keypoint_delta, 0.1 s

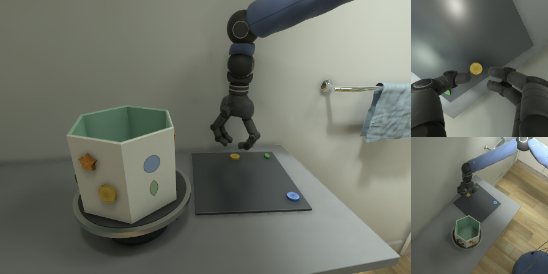R 102 356 714, 0 100 0, -80 -1 60, 31, tips 0 -28 159, 15 26 160, -15 25 160. Camera 408, 1 42 91, 100 -2 0

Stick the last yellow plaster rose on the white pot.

R503507498496499503503499498t500501500i500500500m500500500
